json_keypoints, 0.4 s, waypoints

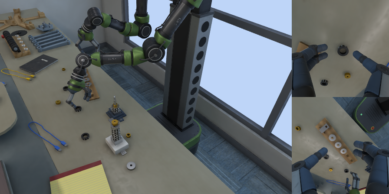R 442 -260 174, -1 0 -100, -72 69 1, 63, tips 0 -41 140, 12 40 141, -12 39 141. L 632 1 52, 0 1 -100, 96 27 0, 61, tips 0 40 138, 12 -38 139, -12 -39 139. Base. Camera 908 947 848, -46 -62 -63, -81 59 1
{"right": {"points": [443.1, -260.7, 293.5, 472.3, -289.0, 173.3, 412.5, -231.4, 173.8], "thumb": [0.0, -40.5, 139.6], "index": [11.5, 39.8, 140.6], "middle": [-11.5, 39.5, 140.5]}, "left": {"points": [632.7, -0.4, 171.7, 670.9, 11.7, 51.6, 593.2, -10.5, 51.8], "thumb": [0.0, 39.5, 138.0], "index": [11.5, -38.2, 139.1], "middle": [-11.5, -38.5, 139.4]}, "base": [0.0, 0.0, 0.000]}

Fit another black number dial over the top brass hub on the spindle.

{"right": {"points": [442.5, -261.0, 292.5, 471.5, -289.6, 172.3, 412.0, -232.1, 172.7], "thumb": [0.0, -40.5, 139.7], "index": [11.5, 39.9, 140.1], "middle": [-11.5, 39.4, 140.6]}, "left": {"points": [649.1, -16.6, 153.9, 688.2, -5.5, 34.0, 610.9, -27.4, 33.7], "thumb": [0.0, 39.5, 138.1], "index": [11.5, -38.6, 139.4], "middle": [-11.5, -38.4, 139.7]}, "base": [-0.1, 0.3, 0.000]}
